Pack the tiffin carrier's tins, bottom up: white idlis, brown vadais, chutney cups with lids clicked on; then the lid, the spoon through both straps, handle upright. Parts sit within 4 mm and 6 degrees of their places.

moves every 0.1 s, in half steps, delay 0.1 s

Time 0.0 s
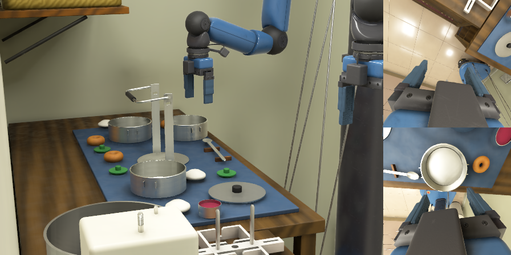C515 R503599713500600500445500584094e566559760 L581574527500600500445500584094e606520602

hold
B502502498
B506506493
B512511487
B519517481
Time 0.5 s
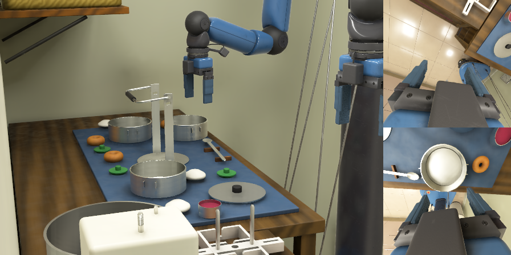C515 R503599713500600500447500585094e566559759 L578573525500600500447500585094e605520601

B525522476
B528525472
B531527469
B533529466
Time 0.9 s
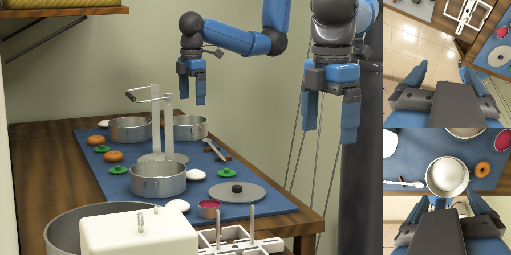C515 R498599707500600500453500588094e564559749 L557574514500600500453500588094e592520589

B533529466
B531528467
B529526470
B526523473
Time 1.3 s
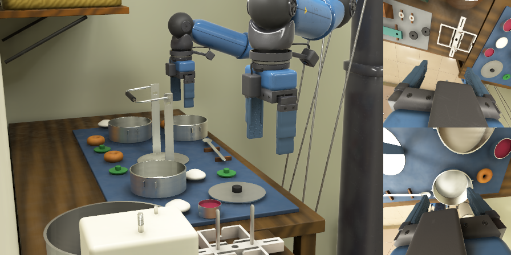C515 R490599701500600500463500593094e561559736 L530574503500600500463500593094e572520574

B522519477
B516515483
B510510489
L504494506
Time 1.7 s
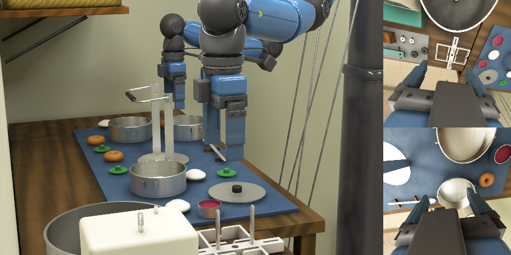C515 R485599697500600500469500595094e558559727 L512574497500600500469500595094e557520564

hold
hold
hold
hold
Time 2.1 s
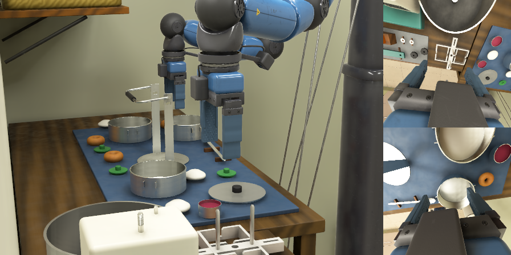C515 R486599698500600500469500595094e558559726 L512573498500600500469500595094e556520564

hold
hold
hold
hold
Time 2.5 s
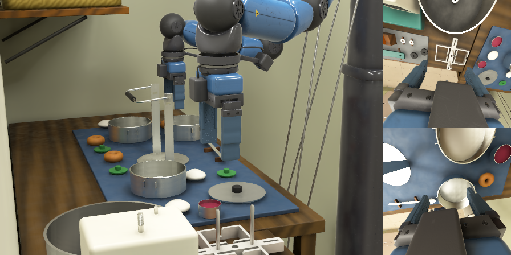C515 R485599697500600500469500595094e558559726 L511574497500600500469500595094e556520564

hold
R487504500497488508460
R468508495492472516460
R446514492485454525460
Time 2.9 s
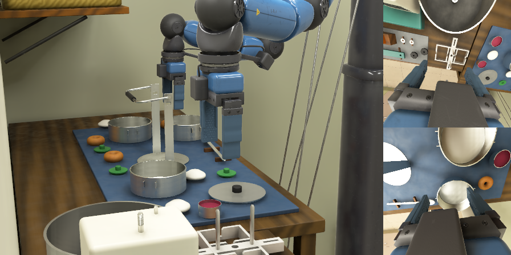C515 R483600697496600498463500593094e558559726 L512573497500600500469500595094e556520564

R431518487480440533500
R429518486476434534500
R437516487473438529460
R455520491478456520460
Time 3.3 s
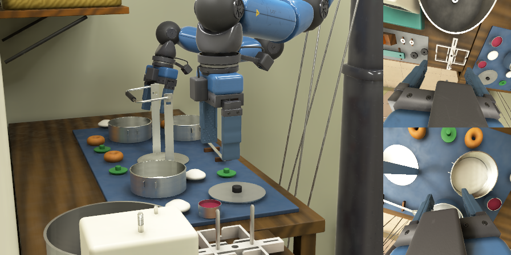C515 R469604694480595476425501567063e558559727 L511574497500600500469500595094e556520564

R472524495485476512500
R488516498494490506500
R498504499
hold
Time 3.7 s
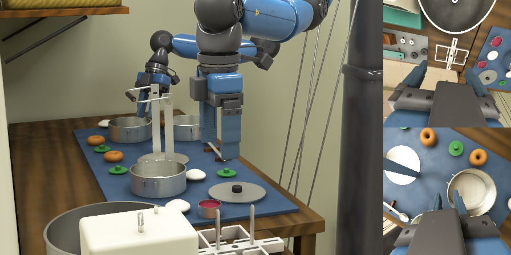C515 R463608693477591464415500553031e556559727 L511574497500600500469500595094e556520564

R502498501500500500500
hold
hold
R498522499
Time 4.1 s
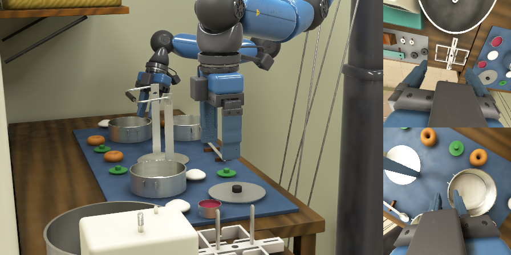C515 R464608693477591464415500553031e556559727 L511574497500600500469500595094e556520564

R497546497500502500500
R499552497
R501548498500502500500
R500528500
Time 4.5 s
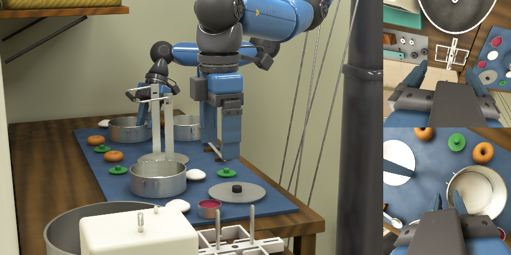C515 R463617693477591464416500554031e555559727 L511574497500600500469500595094e556520564

hold
hold
R502500501500500500469
hold
hold
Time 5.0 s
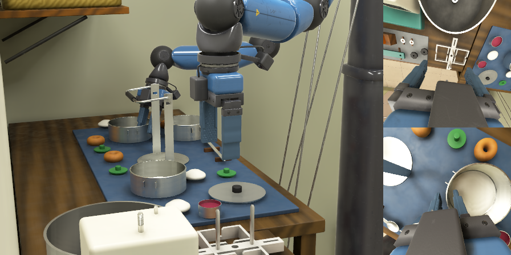C515 R463619693477591464416500554031e555559727 L511574497500600500469500595094e556520564

hold
hold
hold
hold
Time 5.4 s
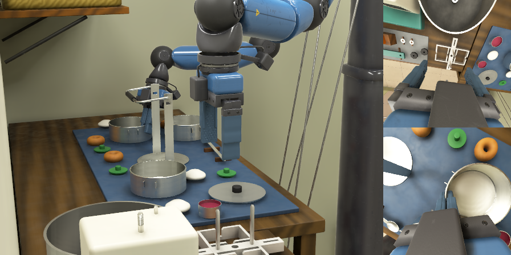C515 R463619693477591464416500554006e555559727 L511574497500600500469500595094e556520564

hold
R500496500 L500496500
R500486500e500488500 L500486500e500488500
R500480500e500478500 L500480500e500480500
R500484500e500482500 L502484501e500482500
hold
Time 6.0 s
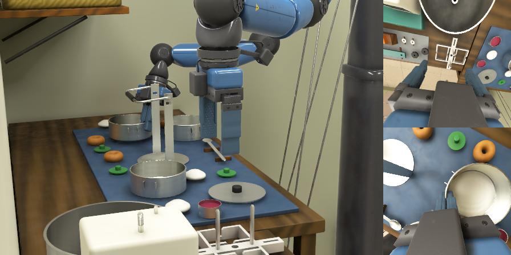C515 R463617692477591464416500554006e555557727 L511571497500600500469500595094e556517564

hold
hold
hold
R504482495
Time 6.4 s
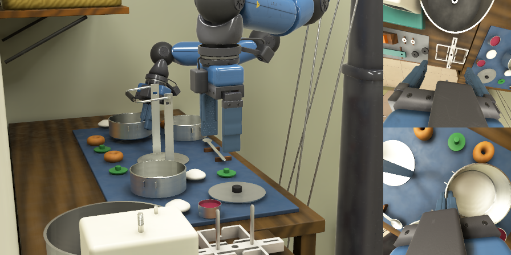C515 R463616692477591464416500554006e555556727 L512571497500600500469500595094e556517564

R509460486500502500500
R515434474501504503500
R519414464501504503500
R519404462499506502500
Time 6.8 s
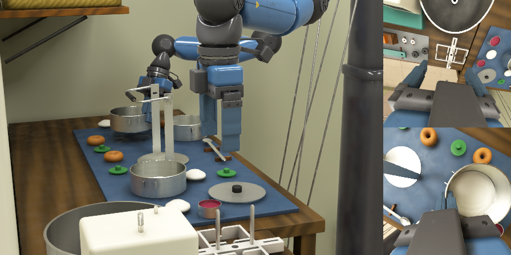C515 R465608689476591465417499556006e557556727 L511570497500600500469500595094e556517564

R519402462499506502500 L500500500
R517402462501506503500
R518402460501506504500
R523406453499504504500
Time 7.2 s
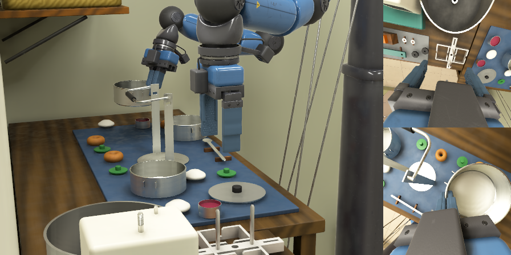C515 R469586681472590467420497560006e558556726 L511571497500600500469500595094e556517564

R528414444
R535430429502496501500
R541448417502492501500
R546472408500488500500
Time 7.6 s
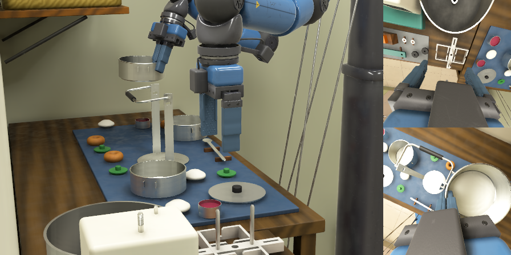C515 R476568668470590468421495561006e553555722 L511570497500600500469500595094e556517564

R549490405501484498500
R549500405501482498500
R545510412501484498500
R533518435499488497500
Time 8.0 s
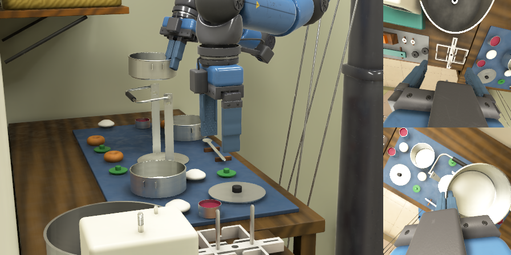C515 R486564647474590466414495552006e550554714 L511571497500600500469500595094e556517564

R522520461499492497500
R510512482500496500500
hold
hold
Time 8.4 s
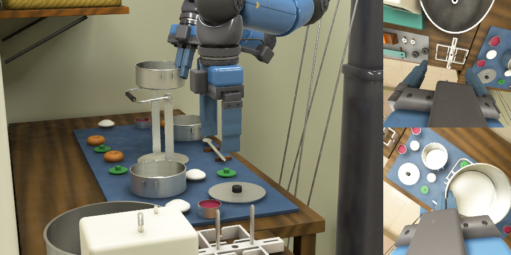C515 R492568637478591465411496546006e550553711 L511571497500600500469500595094e556517564

hold
R500504500497500497500
R501510498494500494500
hold
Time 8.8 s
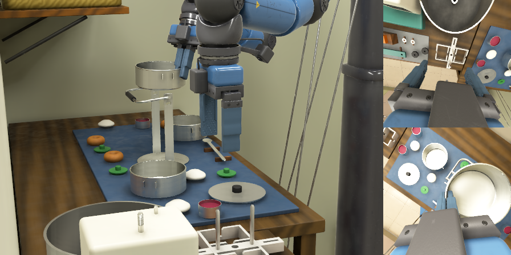C515 R492568637479591464411498546006e550553712 L511571497500600500469500595094e556517564

hold
hold
R500508500
R500516500
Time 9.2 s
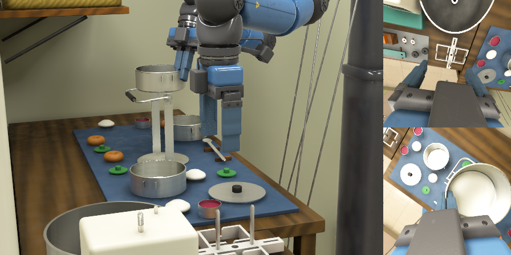C515 R492569637480590462411500546006e550554712 L511571497500600500469500595094e556517564

R500520500
R500520500
R501520503
R501520503
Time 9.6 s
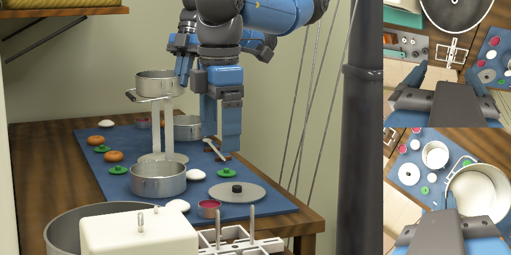C515 R491573637480590462411500546006e551554714 L511571497500600500469500595094e556517564

R500518500
R500516500502502501500
hold
R500502500500500500500
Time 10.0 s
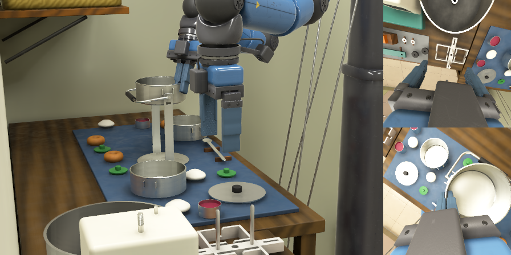C515 R491578637480591463412500547006e552554715 L511570497500600500469500595094e556517564

hold
hold
R502520501
R502546501500498500500
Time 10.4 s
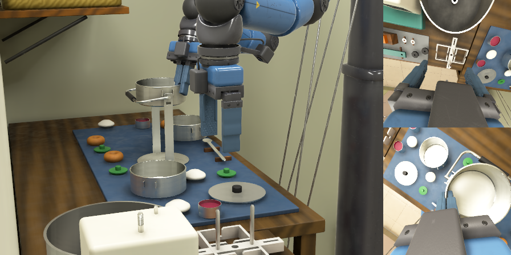C515 R491578637480591463412500547006e552554715 L511571497500600500469500595094e556517564

R502572501
R502590501
R502598501
R501598503
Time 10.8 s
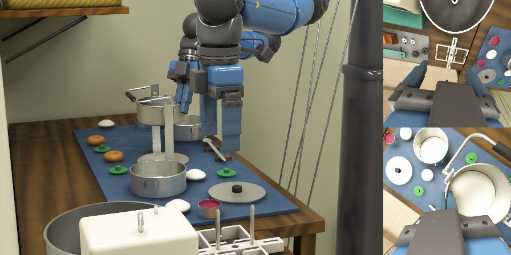C515 R492593637481591463411500546006e555555718 L511571497500600500469500595094e556517564

R501590503
R502578501
R502554501
R500532500502500501516
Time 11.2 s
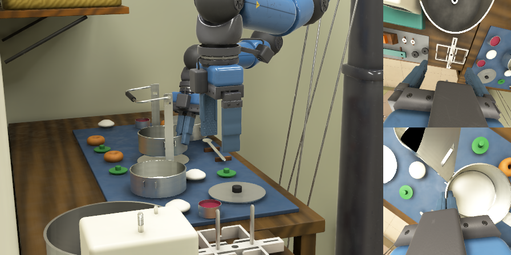C515 R492614637481591462411500546006e556555719 L511571497500600500469500595094e556517564

R499514502
hold
hold
hold
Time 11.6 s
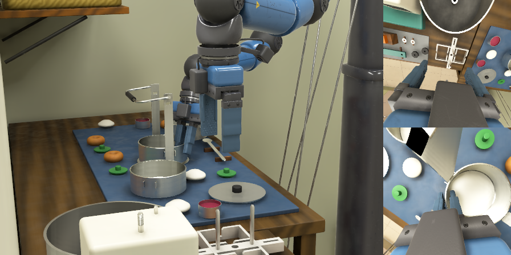C515 R492618637481591463411500546023e555555718 L511571497500600500469500595094e556517564

hold
R500482500 L497506520500500500471
R500462500 L496514543499500502500
R499452504 L494526574499498504500
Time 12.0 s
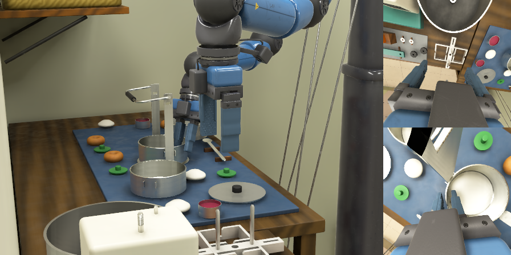C515 R492615637481591463411500546022e555555719 L511572500500600500469500595094e556518565

R498448512500502500500 L493534599499496504500
R495456540501508498500 L492540616499498504500
R488466572503512499500 L491540619498498506500
R482474595504514499500 L491542619500498506500
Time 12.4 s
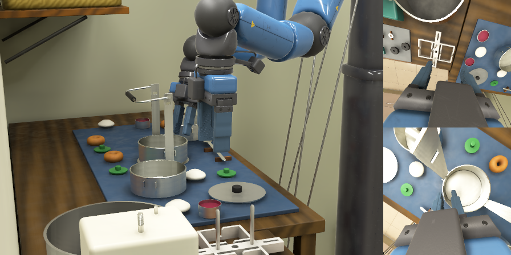C515 R491605643480591465413500549022e557556721 L509579522496600498467501595065e561535581

R478478609505516498500 L490542617501498504500
R472480613505516498500 L490542617499496504500
R467480614506514496500 L490542617498496506500
R467480614506512496500 L490542617500498506500
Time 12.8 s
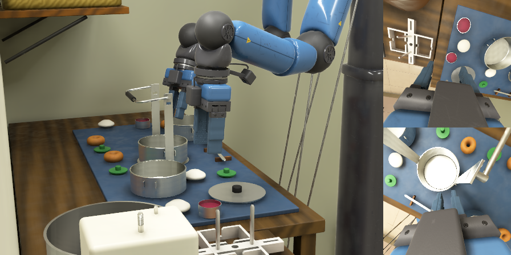C515 R485600667478593470419500559022e564556728 L507589549493600496465501594065e569547600

R466482613508510496500 L490542615501498504500
R466484613508510496500 L490544617499498504500
R466484613506512496500 L490544617498498506500
R464484612506512496500 L490544615500498506500
